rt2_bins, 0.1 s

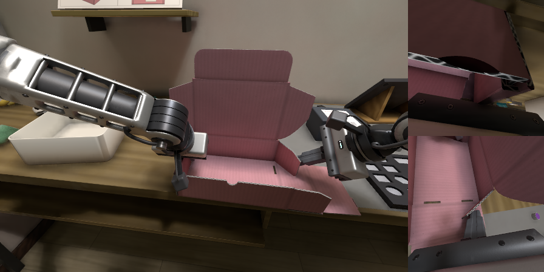R 490 -203 40, 46 54 -71, 86 -7 50, 0. L 511 67 26, 60 -6 -79, 10 100 0, 9. Base. Head 3 32. Camera 129 5 330, 85 5 -53, 6 -100 0

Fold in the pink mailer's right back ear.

0 126 141 128 128 128 128 254 128 128 128 128 128 128 255 128 128 128 128 128
